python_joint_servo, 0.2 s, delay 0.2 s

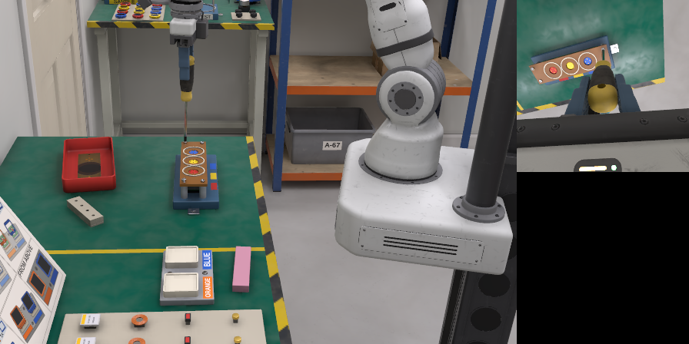R joints 12 18 108 0 53 163, 531 -99 228, 1 0 -100, 10 -100 0, 31. Torso joints 500. Base. Camera 135 1241 691, 15 -88 -45, -98 -19 4
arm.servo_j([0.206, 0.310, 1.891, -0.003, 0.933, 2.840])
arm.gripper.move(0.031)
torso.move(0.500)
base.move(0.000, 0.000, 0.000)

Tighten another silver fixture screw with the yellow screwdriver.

arm.servo_j([0.213, 0.303, 1.885, 0.001, 0.946, 2.368])
arm.gripper.move(0.000)
